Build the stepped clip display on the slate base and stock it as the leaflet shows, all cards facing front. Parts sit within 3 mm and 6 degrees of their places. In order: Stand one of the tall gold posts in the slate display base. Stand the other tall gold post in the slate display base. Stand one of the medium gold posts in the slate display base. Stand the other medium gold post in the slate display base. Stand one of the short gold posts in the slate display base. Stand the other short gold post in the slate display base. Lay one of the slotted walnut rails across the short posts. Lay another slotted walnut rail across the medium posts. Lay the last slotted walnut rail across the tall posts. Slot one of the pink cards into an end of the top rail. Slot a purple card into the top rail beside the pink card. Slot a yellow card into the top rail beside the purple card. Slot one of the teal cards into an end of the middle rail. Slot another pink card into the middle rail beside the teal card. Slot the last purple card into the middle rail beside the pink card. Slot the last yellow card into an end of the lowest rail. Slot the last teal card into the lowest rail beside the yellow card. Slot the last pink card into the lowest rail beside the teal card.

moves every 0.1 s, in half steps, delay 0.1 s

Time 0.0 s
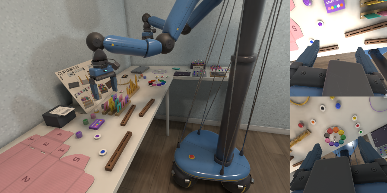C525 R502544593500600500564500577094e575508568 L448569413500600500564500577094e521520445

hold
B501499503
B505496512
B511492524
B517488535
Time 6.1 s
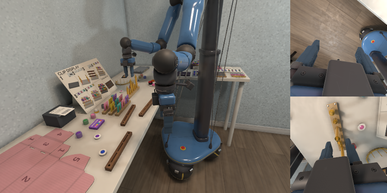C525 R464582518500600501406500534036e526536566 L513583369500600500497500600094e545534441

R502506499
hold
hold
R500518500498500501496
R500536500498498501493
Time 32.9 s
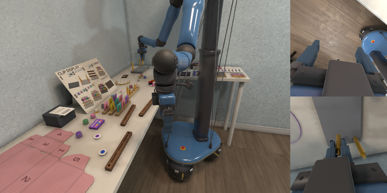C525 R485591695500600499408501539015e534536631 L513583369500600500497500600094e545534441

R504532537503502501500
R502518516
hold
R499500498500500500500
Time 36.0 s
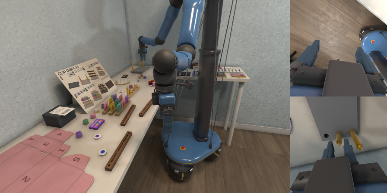C525 R485589701500600500408500540027e532532636 L513583369500600500497500600094e545534441

R487488406499498498500
R486500396
R486502396498498501500
R487504395498498501500
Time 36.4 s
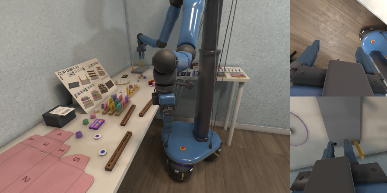C525 R483583683500600501408500539027e535539624 L513583369500600500497500600094e546534441

R487504395
R486504398
R486504398498498501503
R486504396
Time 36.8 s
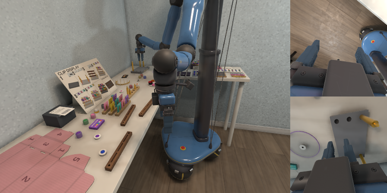C525 R480584660500600501408500539027e541544611 L513583369500600500497500600094e545534441

R486502396
R486502398499498498500
R486504398
R486504398498498501500
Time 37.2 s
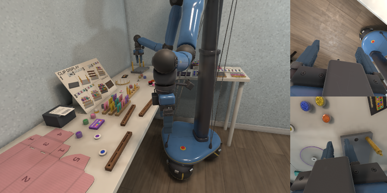C525 R477584637500600501407500537030e546547602 L513583369500600500497500600094e545534441

R486504398
R484502399
R486502396
R486504396498498501500
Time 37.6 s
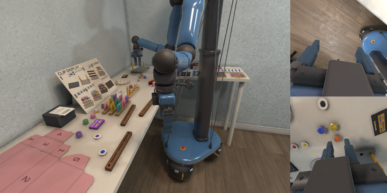C525 R474585614500600501407500536030e549547597 L513583369500600500497500600094e545534441

R484504397
R484502397
R484502397498498501500
R484502399
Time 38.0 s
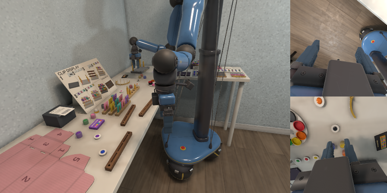C525 R471586591500600500407500536030e548547593 L513583369500600500497500600094e545534441

R484504397
R484502397500498500500
R486502396499498498503
R484502397
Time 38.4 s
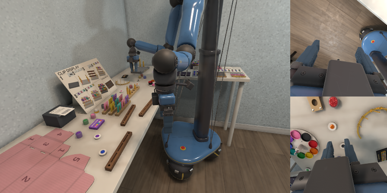C525 R468586568500600501406500534030e543546588 L513583369500600500497500600094e545534441

R484502397498498501500
R486502396
R486502396
R484502399498498501500
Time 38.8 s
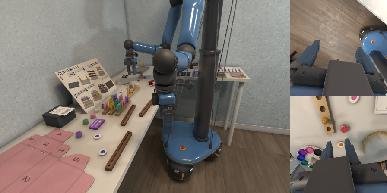C525 R465587545500600501406500533033e535543580 L513583369500600500497500600094e545534441

R484502399
R486502398
R486502398
R485500401498498501500
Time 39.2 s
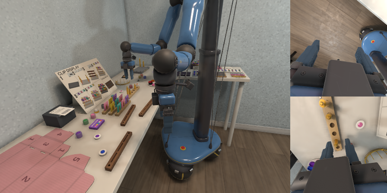C525 R462588522500600500405500532033e527537568 L513583369500600500497500600094e545534441

R488502413
R491510439
R495514465
hold
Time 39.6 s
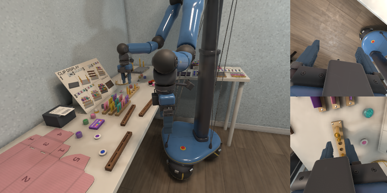C525 R460589504500600500405500532033e520529556 L513583369500600500497500600094e545534441

R499500498
hold
hold
R500518500
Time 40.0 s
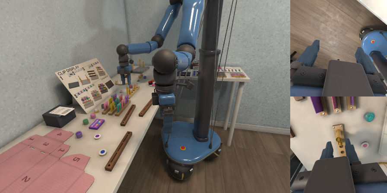C525 R459590502500600500405500532033e519528555 L513583369500600500497500600094e545534441

R500538500500500500496
R500544500
R501542502500500500494
R501536502
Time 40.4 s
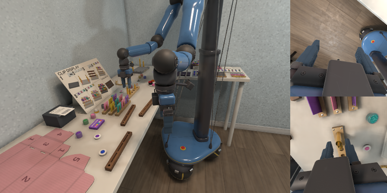C525 R459597502500600500405500532029e518527555 L513583369500600500497500600094e545534441

R500530500
R500516500
R500504500
hold
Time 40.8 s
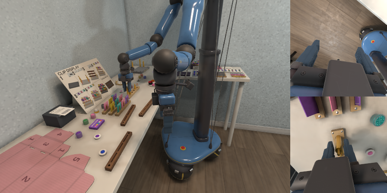C525 R459604502500600500405500532027e517526554 L513583369500600500497500600094e545534441

R500500500500500500480
hold
hold
hold
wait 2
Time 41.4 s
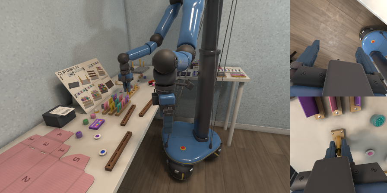C525 R459604502500600500405500532015e517525554 L513583369500600500497500600094e545534441

hold
hold
R501468502
R501436502
R500414506
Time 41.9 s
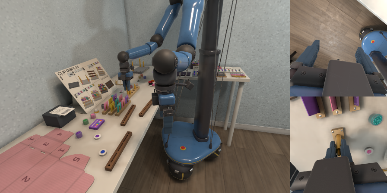C525 R459599502500600500405500532015e518526554 L513583369500600500497500600094e545534441

R502406516
R503422546
R504448578
R505472597
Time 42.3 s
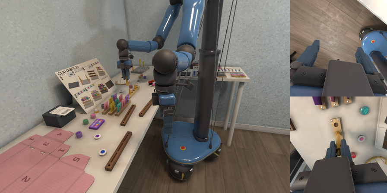C525 R460581509500600500405500532015e521530559 L513583369500600500497500600094e545534441

R504486604502502499500
R504496606
R506500605500502500500
R504502606498502505500
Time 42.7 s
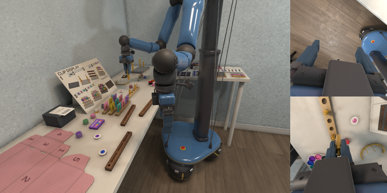C525 R461578532500600500405500533015e526538571 L513583369500600500497500600094e545534441

R504500604497502510500
R504500604
R504500604501502502500
R504500606503502501500
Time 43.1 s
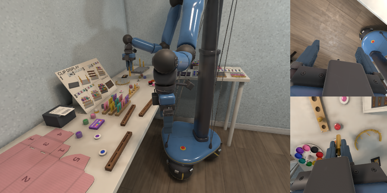C525 R461578555495600497406496534015e535543582 L513583369500600500497500600094e545534441

R504502606503502501500
R504500604502502506500
R504500604502502510500
R504500604503502507500
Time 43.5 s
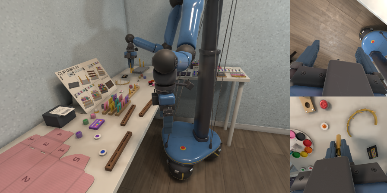C525 R462579578492600498407493535015e540546590 L513583369500600500497500600094e545534441

R504500604503502503500
R504498604504502500500
R504498606
R506500605502502495500
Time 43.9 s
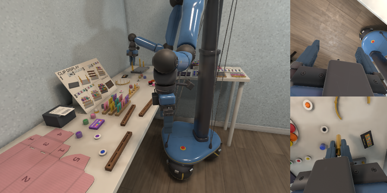C525 R463578601490599500407491536015e544547595 L513583369500600500497500600094e545534441

R508500604503502490500
R506500603503502492500
R506500603503502497500
R504500606502502499500
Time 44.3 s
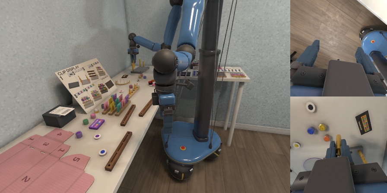C525 R464579624495600501407495537015e540546600 L513583369500600500497500600094e545534441

R506504603501502497500
R505520597500502494500
R505538590496502491500
R504556578498502494500
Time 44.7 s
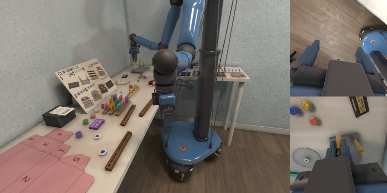C525 R466582646498600500408498539015e535543608 L513583369500600500497500600094e545534441

R503566563501502497500
R503560542
R500544523
R501524508
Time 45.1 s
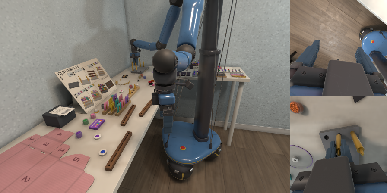C525 R466595659501600500408501540015e532541614 L513583369500600500497500600094e545534441

hold
hold
hold
R500500500
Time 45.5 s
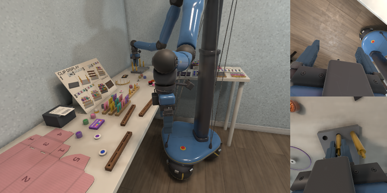C525 R466597659500600500408500540015e532541614 L513583369500600500497500600094e545534441

R500504500
R500508500
R502510499499502503500
R503510501
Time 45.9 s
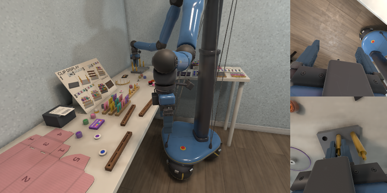C525 R466598659500600500408500540015e532541614 L513583369500600500497500600094e545534441

R501510502
R500512500
R500510500
R500510500
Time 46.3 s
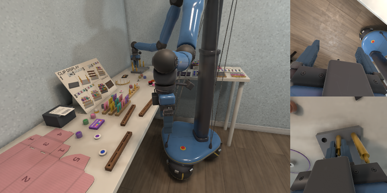C525 R467601659499600500409500541015e533541614 L513583369500600500497500600094e545534441

R500506500
hold
hold
hold
R500502500500500500512
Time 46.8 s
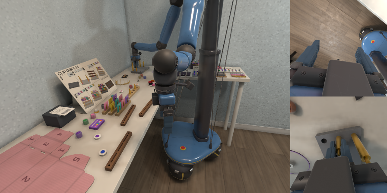C525 R467602659499600500409499541015e533541614 L513583369500600500497500600094e545534441

hold
hold
hold
R500486500
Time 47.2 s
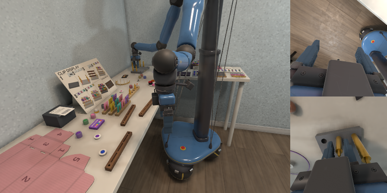C525 R466602659499600500409499541027e533541614 L513583369500600500497500600094e545534441

R500456500
R499430498
R501412491
R501418470
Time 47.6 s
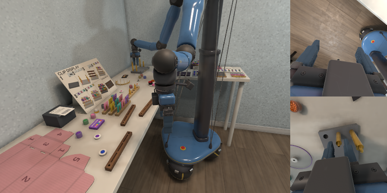C525 R466591659499600500409499541027e533541614 L513583369500600500497500600094e545534441

R501444437499498498500
R503476413
R502498400499498498500
R503508398500498500503
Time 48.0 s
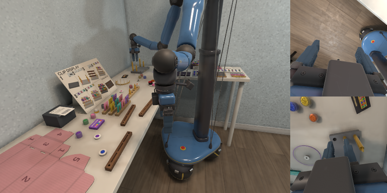C525 R467581644500600500408500540027e535543609 L513583369500600500497500600094e545534441

R502512399498498501500
R502514400498498501500
R502514400
R503512398499496498500
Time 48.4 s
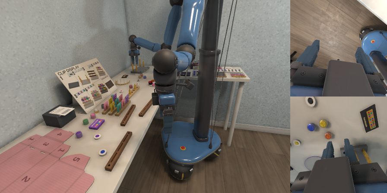C525 R468583622499600500408499538030e541546601 L513583369500600500497500600094e545534441

R502510399
R502512399498498501500
R502512400498498501500
R504512400
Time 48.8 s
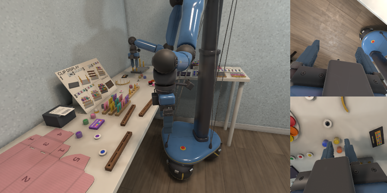C525 R468586599500600500407500536030e545547595 L513583369500600500497500600094e545534441

R503512398498498501500
R502512399498496501503
R502512399
R502510399
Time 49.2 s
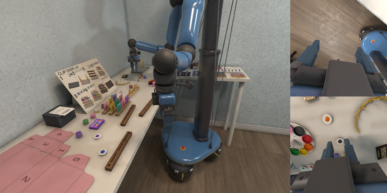C525 R469589577500600500406500534030e546547591 L513583369500600500497500600094e545534441

R502510399500498500500
R502512399
R502512400497498499500
R501512403497496499500
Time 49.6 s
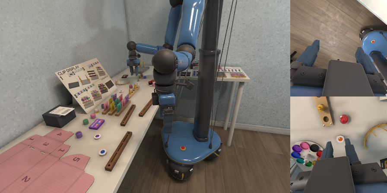C525 R470591554500600501406500533033e543546586 L513583369500600500497500600094e545534441

R500514406
R500520423
R501530452
R501528480
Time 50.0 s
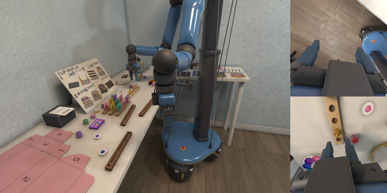C525 R470595535500600500405500532033e537544578 L513583369500600500497500600094e545534441

R500514496
hold
hold
hold
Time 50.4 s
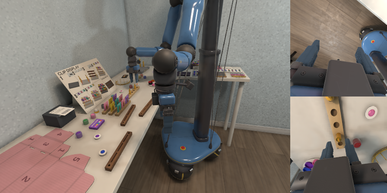C525 R470598534500600500405500532033e537543577 L513583369500600500497500600094e545534441

R500516500
R500534500500500500496
R501540502
R501538502500500500494
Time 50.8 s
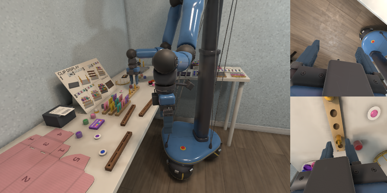C525 R470603534500600500405500532033e537543578 L513583369500600500497500600094e545534441

R500534500
R500528500
R500516500
hold
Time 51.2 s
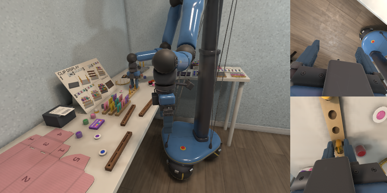C525 R470610534501600500405500532027e537543577 L513583369500600500497500600094e545534441

hold
R500498500501500502480
hold
hold
R500500500
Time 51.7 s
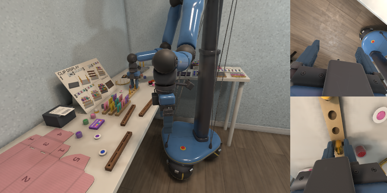C525 R470610534500600500405500532027e537543577 L513583369500600500497500600094e545534441

hold
hold
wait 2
R501470504
R502436510
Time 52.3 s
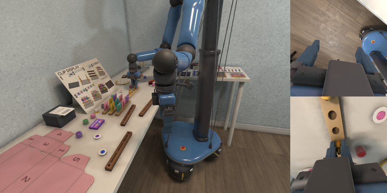C525 R470610534500600500405500532015e537543577 L513583369500600500497500600094e545534441

R505422530
R511424556499500498500
R514432576
R514438587500502500500
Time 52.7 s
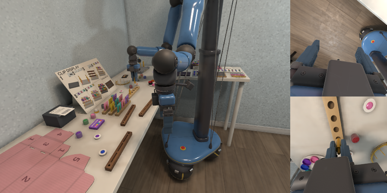C525 R471595541499600500405500532015e540545581 L513583369500600500497500600094e545534441

R514446591500502504500
R513452594499502509500
R514464597498502511500
R516474601499502513500
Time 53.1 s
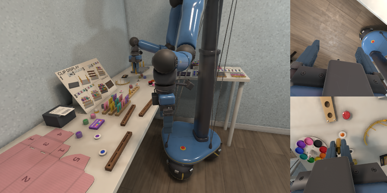C525 R474583560496600498406497533015e548547588 L513583369500600500497500600094e545534441

R514486604
R515496606505500502500
R516500608506502500500
R518500609504502500500
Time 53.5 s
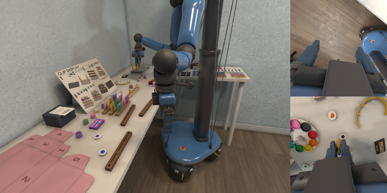C525 R477579583490599498406491534015e557548593 L513583369500600500497500600094e545534441

R518502609504502500500
R518502607506502500500
R518500607506502500500
R518500609506502498500
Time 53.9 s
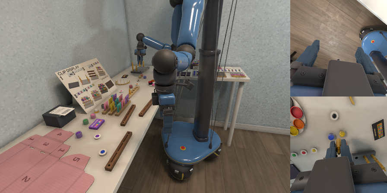C525 R481579606489599501407490535015e561549594 L513583369500600500497500600094e545534441

R517500609506502498500
R517500609506502498500
R518502607
R518502607504502499500
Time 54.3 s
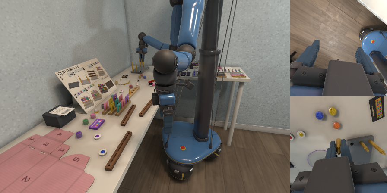C525 R484579630490599504407490536015e558548596 L513583369500600500497500600094e545534441

R518500609506502498500
R518500609505502496500
R518506607500502494500
R519514604495502491500
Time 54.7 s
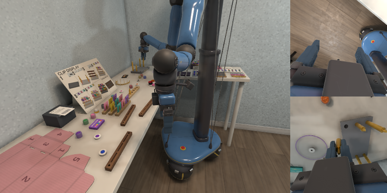C525 R488579653492599506408490537015e552547602 L513583369500600500497500600094e545534441

R519528600492502490500
R518542596492502490500
R516552592
R515558589
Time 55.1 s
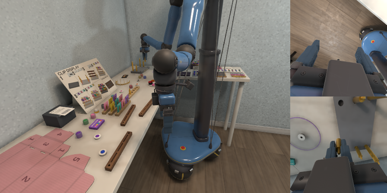C525 R492585675499600500408499539015e544544616 L513583369500600500497500600094e545534441

R514560585502502499500
R512558577
R509550557
R506540536
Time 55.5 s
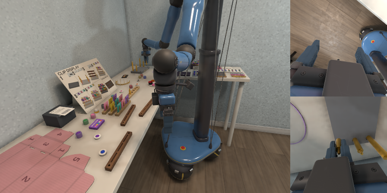C525 R495598693500600499408500540015e540539627 L513583369500600500497500600094e545534441

R504522516
R501506504
hold
hold
